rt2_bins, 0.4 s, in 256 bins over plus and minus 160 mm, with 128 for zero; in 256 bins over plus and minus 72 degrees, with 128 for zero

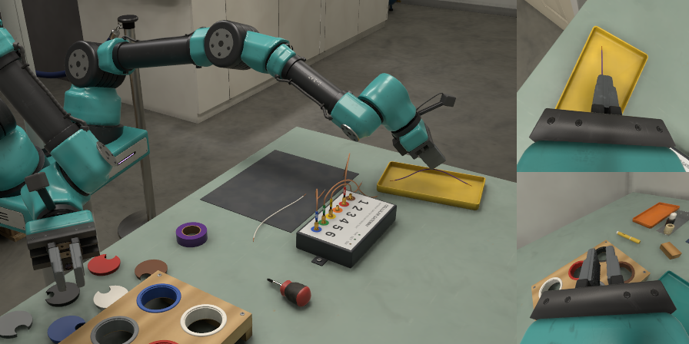R 609 -575 168, 72 -68 -15, -69 -73 0, 14. L 970 178 67, 62 19 -76, 31 -95 1, 0. Camera 1147 -1067 684, -39 79 -47, 90 43 -2

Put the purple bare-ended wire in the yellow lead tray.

0 128 128 128 128 128 128 217 130 128 102 129 129 127 255
